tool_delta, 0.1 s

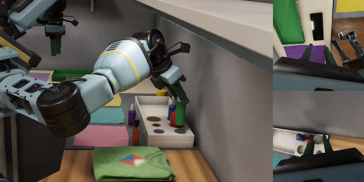R 148 314 1034, 53 80 27, 45 0 -90, 28. L -342 300 1603, 0 100 0, -19 0 -98, 40. Base. Camera 1239, 1 28 96, 100 -5 0

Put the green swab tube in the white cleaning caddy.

R493502512500500500472 L500500500 B500500500
